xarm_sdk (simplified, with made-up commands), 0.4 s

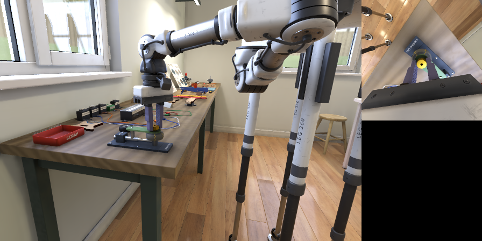R 606 77 73, -1 0 -100, 88 48 0, 24. Base. Camera 673 672 252, -23 -94 -26, -97 24 2
arm.set_servo_cartesian([605.9, 77.0, 72.9, -179.7, -0.2, 118.5])
arm.set_gripper_position(185)
base.move(0.0, 0.0, 0.0)

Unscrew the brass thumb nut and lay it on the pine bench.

arm.set_servo_cartesian([605.9, 76.9, 73.8, -179.7, -0.6, 118.4])
arm.set_gripper_position(295)
